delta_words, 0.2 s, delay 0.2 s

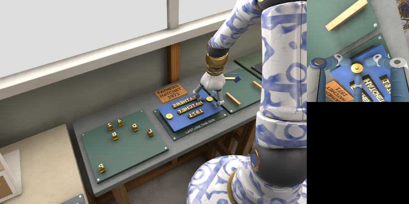R 192 644 656, 0 100 -1, -57 -1 -82, 32, tips 0 -24 132, 21 12 132, -21 13 132. Base. Camera 665, -4 69 72, 100 6 0

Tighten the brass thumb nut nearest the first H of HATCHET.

R left 1 down 1 away 1 tipaway 0 close 9t500505501i496498501m503497501 B500500500
